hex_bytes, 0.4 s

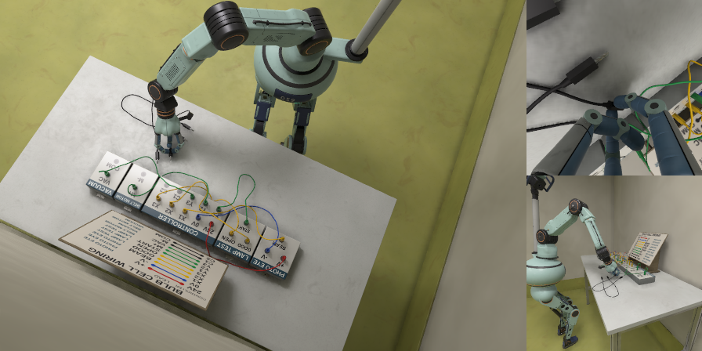R -168 1510 564, 6 84 -54, 7 -55 -83, 17, tips 0 27 99, 10 2 142, -12 3 142. Base. Camera 1531, 11 95 30, 99 -11 0

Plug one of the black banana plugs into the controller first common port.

7FA88672B800800800FBC800800800800800800800800800800800800
